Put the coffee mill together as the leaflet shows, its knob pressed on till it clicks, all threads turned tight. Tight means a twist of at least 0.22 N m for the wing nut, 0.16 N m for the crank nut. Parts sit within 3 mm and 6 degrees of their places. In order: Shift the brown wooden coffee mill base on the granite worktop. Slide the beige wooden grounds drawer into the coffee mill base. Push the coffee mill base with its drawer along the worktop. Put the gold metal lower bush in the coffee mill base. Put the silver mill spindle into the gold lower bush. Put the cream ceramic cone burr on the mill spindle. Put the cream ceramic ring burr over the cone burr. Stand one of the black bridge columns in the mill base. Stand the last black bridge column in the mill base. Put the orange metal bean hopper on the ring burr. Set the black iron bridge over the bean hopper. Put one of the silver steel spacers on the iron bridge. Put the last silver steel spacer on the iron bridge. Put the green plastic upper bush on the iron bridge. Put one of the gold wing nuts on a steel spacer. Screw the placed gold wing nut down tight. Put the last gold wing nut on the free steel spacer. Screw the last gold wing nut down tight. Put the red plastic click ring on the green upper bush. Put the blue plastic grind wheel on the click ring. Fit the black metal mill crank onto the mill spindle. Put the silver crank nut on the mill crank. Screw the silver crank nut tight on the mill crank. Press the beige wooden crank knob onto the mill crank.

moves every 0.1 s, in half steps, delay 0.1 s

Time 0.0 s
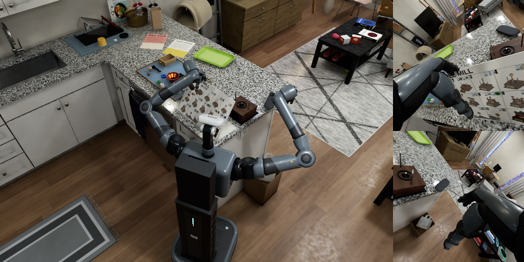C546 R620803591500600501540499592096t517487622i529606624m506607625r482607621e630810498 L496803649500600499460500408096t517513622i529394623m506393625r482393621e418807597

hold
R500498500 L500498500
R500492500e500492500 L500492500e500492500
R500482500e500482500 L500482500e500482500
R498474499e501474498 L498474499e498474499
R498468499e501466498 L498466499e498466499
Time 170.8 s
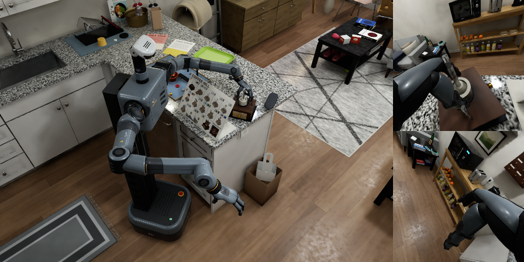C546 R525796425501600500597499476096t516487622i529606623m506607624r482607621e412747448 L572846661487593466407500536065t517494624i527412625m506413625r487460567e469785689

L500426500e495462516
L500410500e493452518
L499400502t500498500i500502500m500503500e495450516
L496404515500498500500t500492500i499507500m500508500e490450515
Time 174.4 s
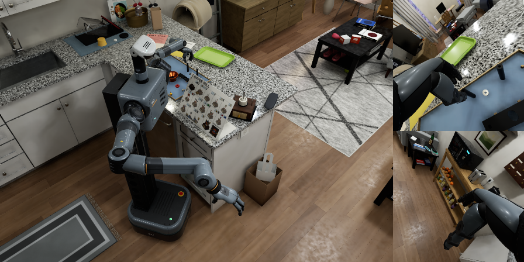C546 R525795425501600500597499476096t516487622i529606623m506607624r482607621e412747448 L472845788500600500424500435032t517477624i526429624m506429624r487460567e418780693

hold
hold
hold
L500508500
L500518500
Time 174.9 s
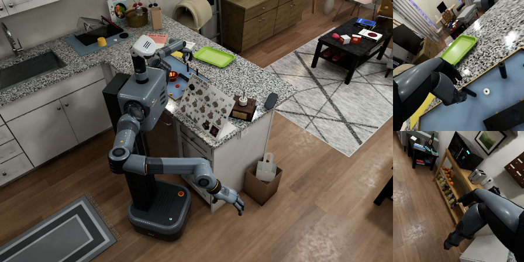C546 R525796425501600500597499476096t516487622i529606623m506607624r482607621e412747448 L471846788500600501425500434032t517477624i526429624m506429624r487460567e419781693

L500526500
L500530500
L500530500
L500528500
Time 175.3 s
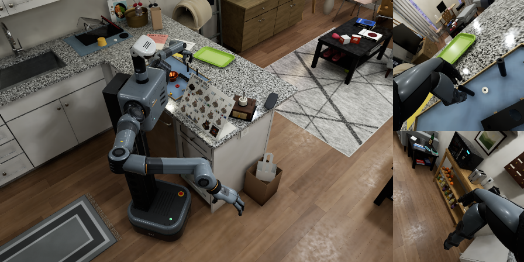C546 R525795425501600500597499476096t516487622i529606623m506607624r482607621e412747448 L471851789500600501425500434032t517477624i526429624m506429624r487460567e421783693

L500520500
L500510500
L500504500
hold
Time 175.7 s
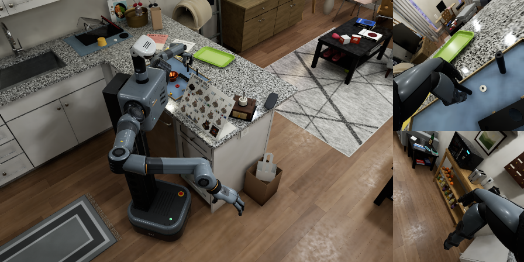C546 R525795425501600500597499476096t516487622i529606623m506607624r482607621e412747448 L471856789500600501425500434032t517477624i526429624m506429624r487460567e424785692

hold
Lt500497500i500501500m500502500
Lt500495500i500504500m500505500
Lt500495500
Lt500495500i500504500m500505500
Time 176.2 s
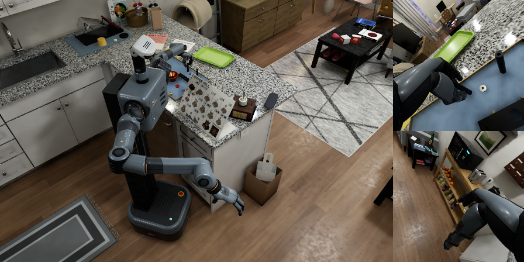C546 R525795425501600500597499476096t516487622i529606623m506607624r482607621e412747448 L471856789500600501425500434026t517474624i526431624m506432624r487460567e424785692

Lt500496500i500504500m500505500
Lt500496500m500505500
Lt500496500i500504500m500505500
Lt500496500i500504500m500505500
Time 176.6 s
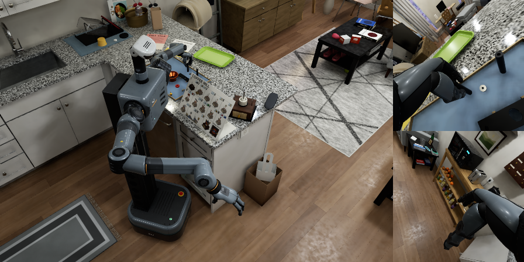C546 R525795425501600500597499476096t516487622i529606623m506607624r482607621e412747448 L471856789500600501425500434016t517469624i525435624m506438624r487460567e424785692

Lt500495500i500504500m500505500
Lt500498500i500504500m500502500
Lt500501500i500504501m500499500
Li500504500
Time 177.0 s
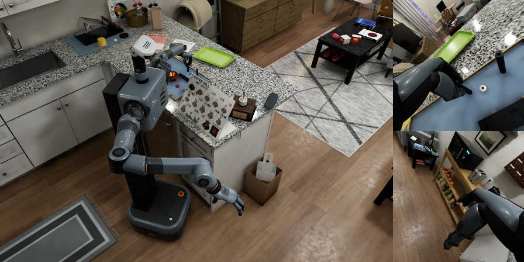C546 R525796425501600500597499476096t516487622i529606623m506607624r482607621e412747448 L471856789500600501425500434010t517467624i525440625m506441625r487460567e424785692

Lt500494499i500500499m500503499r500500499
Lt501488497i500501498m500506498r500500497
Lt501490497i500500499m500505498
Lt500493498r500500497
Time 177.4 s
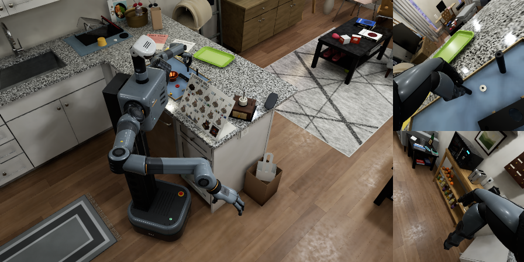C546 R525795425501600500597499476096t516487622i529606623m506607624r482607621e412747448 L471856789500600501425500434008t517465624i525440624m506441625r487460565e424785692

Lt500493498i500503500m500505498r500500497
Lt500492498m500506498r500500497
Li500503499r500500497
L500498500r500500497
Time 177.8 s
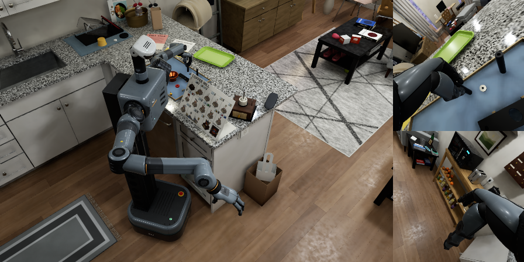C546 R525795425501600500597499476096t516487622i529606623m506607624r482607621e412747448 L471856789500600501425500434008t517465624i525441625m506441625r487460562e424785692

L500484500t500491497m500506497
L501466498r500499497
L505448497t501490497i500503499
L513436490500504500500m500507497
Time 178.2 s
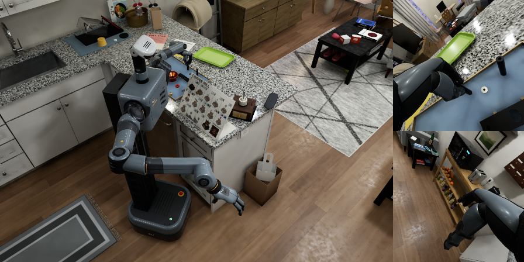C546 R525795425501600500597499476096t516487622i529606623m506607624r482607621e412747448 L471851788500600501425500434007t517465624i525441624m506441625r487459558e422784692

L537432476500516500500r500499499
L561436462498526499500t501489497
L576446454498530499500i500504499r500499499e503496503
L580456449499532502500m500508497e512500504
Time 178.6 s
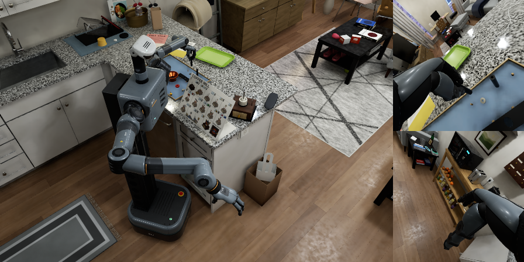C546 R525795425501600500597499476096t516487622i529606623m506607624r482607621e412747448 L481837782500600501416500445007t517464624i525441624m506441625r487458557e417779693

L581462447500532500500
L582464443498532499500
L580466439498532499500
L579470438500530500500
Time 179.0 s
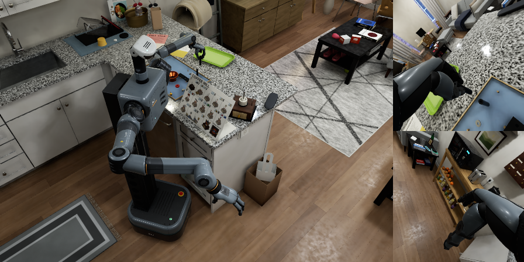C546 R525795425501600500597499476096t516487622i529606623m506607624r482607621e412747448 L499828770500600501405500467007t517465624i525441624m506441625r486458556e420778694

L580472436500528500500
L578474435498528499500
L577476434498530499500
L577478431500530500500e534488509
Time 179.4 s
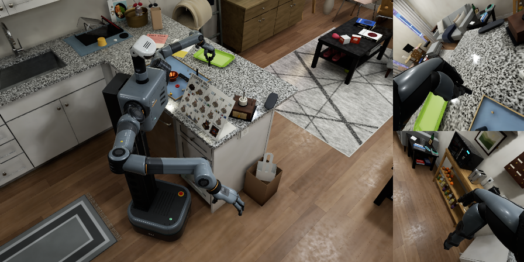C546 R525795425501600500597499476096t516487622i529606623m506607624r482607621e412747448 L517823755500600501401500489007t517465624i525441624m506441625r486458556e425778696

L573478428500528500500e534486509
L572478427500528500500e538490507
L572480424497528500500e542490506
L570482423498528499500
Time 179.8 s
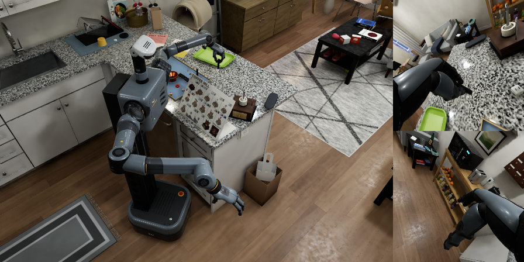C546 R525795425501600500597499476096t516487622i529606623m506607624r482607621e412747448 L533818739500600501401500512007t517465624i525441624m506441625r486458556e433775697

L568484422500528500500
L567484420500528500500
L564484418498530499500
L562484417498530499500
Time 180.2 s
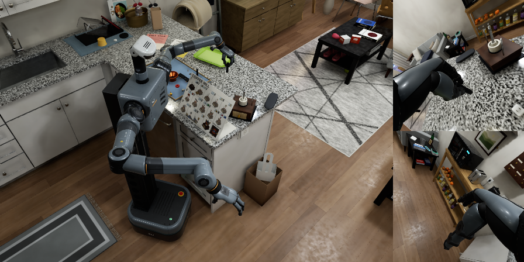C546 R525795425501600500597499476096t516487622i529606623m506607624r482607621e412747448 L549815721500600500406500533007t517465624i525441624m506441625r486458556e444773698

L561486415500528500500e554482497
L559486414500528500500e553480494
L558488413498530499500e559484491
L556490412498530499500
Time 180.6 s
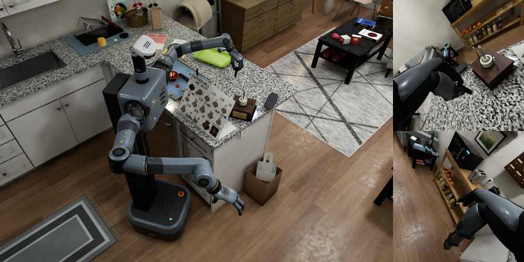C546 R525795425501600500597499476096t516487622i529606623m506607624r482607621e412747448 L562812702499600500416499553007t517465624i525441624m506441625r486458556e456770697

L552490411500530497500
L550490409500530497500
L549494408500532500500
L549496408500532500500
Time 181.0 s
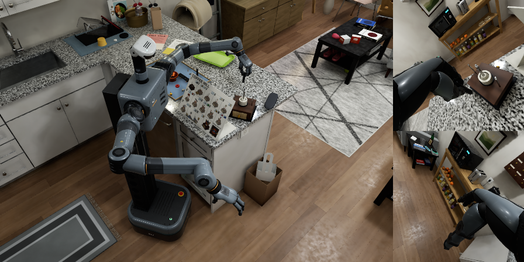C546 R525795425501600500597499476096t516487622i529606623m506607624r482607621e412747448 L573810682500600501430500572007t517465624i525441624m506441625r486458556e469768694

L546498408498532499500
L539500416498532499500
L531504433498528499500
L523506449498524499500
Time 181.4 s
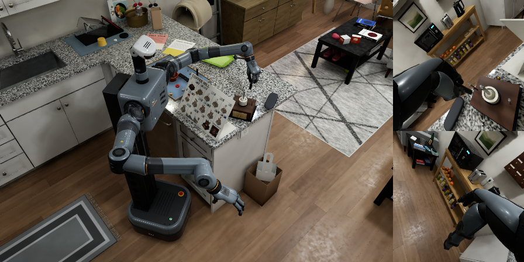C546 R525796425501600500597499476096t516487622i529606623m506607624r482607621e412747448 L583810663500600500450500587007t517465624i525441624m506441625r486458556e485772685

L512508466498516499500
L506510479501508498500
L503506490
hold
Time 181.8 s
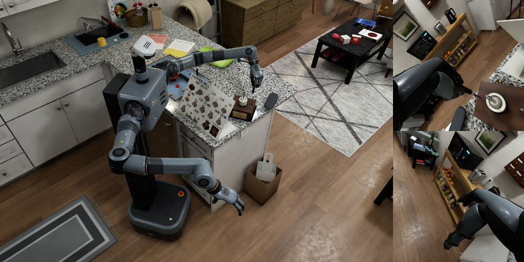C546 R525796425501600500597499476096t516487622i529606623m506607624r482607621e412747448 L586812656500600501460500592007t517465624i525441624m506441625r486458556e491774679

hold
hold
L499502502498500499500
L499504502498500496500
L499504502
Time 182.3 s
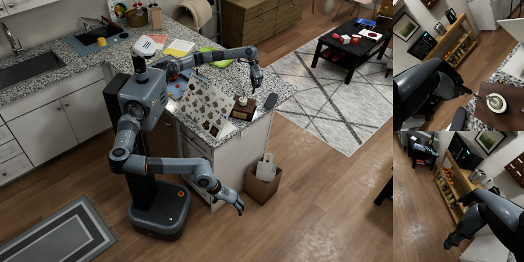C546 R525796425501600500597499476096t516487622i529606623m506607624r482607621e412747448 L586813656501600500460500591007t517465624i525441624m506441625r486458556e491774679

L499504502500500497500
L497506500
L498508499
L500508500
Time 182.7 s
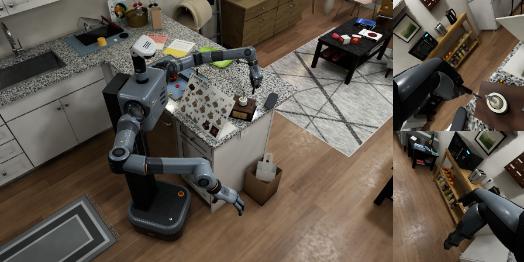C546 R525795425501600500597499476096t516487622i529606623m506607624r482607621e412747448 L585814656503600500460501591007t517465624i525441624m506441625r486458556e490775680

L500508500
Lt500489496m500508496
hold
L502506501
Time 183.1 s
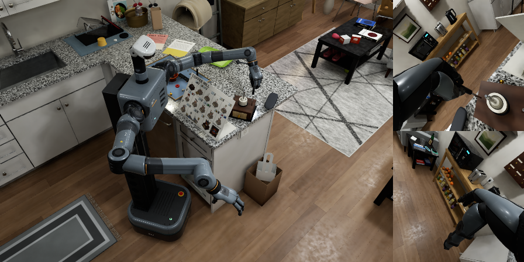C546 R525795425501600500597499476096t516487622i529606623m506607624r482607621e412747448 L585814656503600500460502591007t517465624i525441624m506442625r486458556e490775680

hold
hold
L500502500
L500498500502500501500
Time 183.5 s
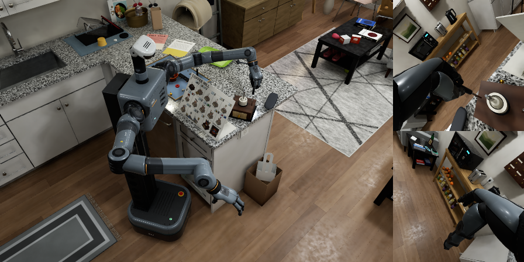C546 R525796425501600500597499476096t516487622i529606623m506607624r482607621e412747448 L585814656503600500460502591007t517465623i525441624m506442624r486458556e490775680

hold
L502500501
hold
L497500500
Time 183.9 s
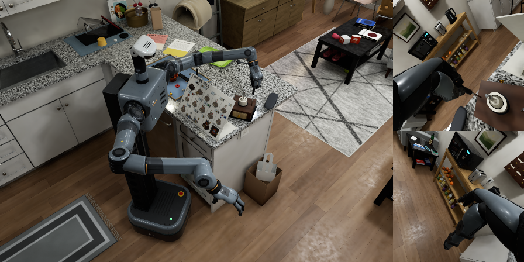C546 R525796425501600500597499476096t516487622i529606623m506607624r482607621e412747448 L586814656503600500460501591007t517465623i525441624m506442625r486458556e490775680

hold
L497500500
L498500499
L500500497
